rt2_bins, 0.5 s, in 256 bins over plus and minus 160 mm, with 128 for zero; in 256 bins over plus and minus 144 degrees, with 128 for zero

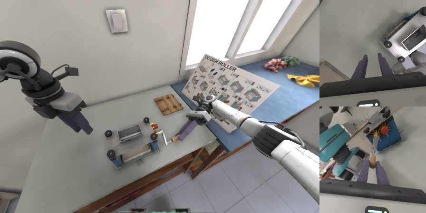R 408 -98 45, -64 70 -31, 65 29 -70, 22. L 369 289 177, 0 0 -100, -19 -98 0, 37. Base. Head 0 46. Camera 151 0 525, 70 0 -72, 0 -100 0

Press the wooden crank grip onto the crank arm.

0 123 137 128 128 128 128 255 128 128 128 128 128 128 182 128 128 128 128 128
